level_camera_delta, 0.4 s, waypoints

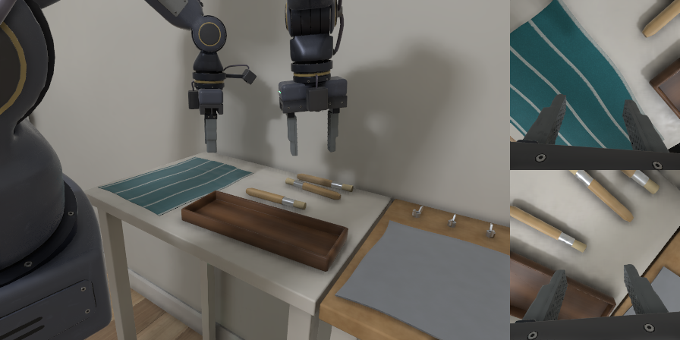R 112 163 583, 11 99 6, 99 -12 7, 60. L -95 193 703, 0 100 0, 20 0 -98, 60. Camera 296, 1 34 94, 100 -3 0

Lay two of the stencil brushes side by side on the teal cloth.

R532527549502448491500 L560513466500543500500
